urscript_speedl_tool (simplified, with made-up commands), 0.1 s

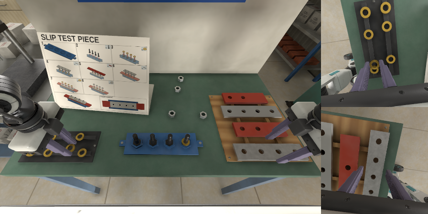R 383 448 171, 0 100 0, 0 0 -100, 68. L -307 453 176, 0 100 0, 0 0 100, 29. Base. Head 0 53. Camera 1305, 0 80 61, 100 0 0

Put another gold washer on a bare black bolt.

right: speedl(in_tool([0.000, 0.000, 0.000, 0.00, 0.00, 0.00]), a=5)
right: rq_move(119)
left: speedl(in_tool([-0.252, 0.025, -0.076, 0.00, 0.00, 0.00]), a=5)
left: rq_move(255)
set_base([0.000, 0.000, 0.00])
set_head([0.00, 0.00])
